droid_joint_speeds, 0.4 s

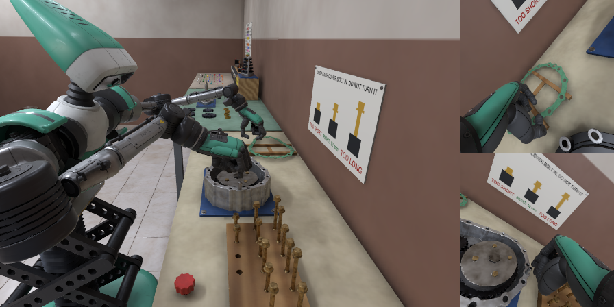R joints 124 63 -93 136 50 -74 82, 535 -134 113, 33 9 -94, 95 -2 33, 0, tips 21 44 80, 18 48 125, 6 43 74, -10 40 66, -22 39 60. L joints 82 67 -52 94 79 -69 4, 623 334 38, -2 0 -100, -94 33 2, 12, tips 17 -28 106, 17 -67 107, 6 -44 75, -10 -40 66, -21 -39 60. Torso joints 116. Base. Camera 485 -762 429, 4 92 -38, 100 -4 1

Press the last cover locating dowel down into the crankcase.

[-0.07, 0.01, -0.04, 0.00, -0.10, 0.04, 0.02, 1.00, 0.000, 0.000, 0.000, 0.000, 0.000, 0.000, 0.000, 0.000, 0.000, 0.000, 0.000, 0.000, 0.000, 0.000, 0.000, 0.00, 0.00, 0.00, 0.00, 0.00, 0.00, 0.00, 0.87, 0.000, 0.000, 0.000, 0.000, 0.000, 0.000, 0.000, 0.000, 0.000, 0.000, 0.000, 0.000, 0.000, 0.000, 0.000, 0.000, 0.000, 0.000, 0.000]
